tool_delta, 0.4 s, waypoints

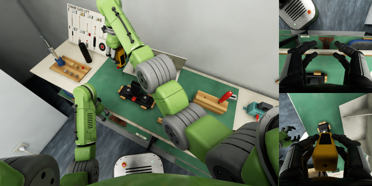R -104 496 501, 0 100 -1, 67 1 75, 30, tips 19 -23 146, 18 24 146, -18 26 146, -18 -25 146. L -233 739 277, 0 100 0, -89 0 46, 46, tips 18 31 147, 18 -31 147, -18 -31 147, -18 31 146. Base. Camera 816, 0 87 50, 100 0 0

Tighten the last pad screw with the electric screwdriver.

R497500497500500500485t499531485i503455474m502452470r502547471 L501497499500500500501t500500500i500499500m500499500r500501500 B452444551
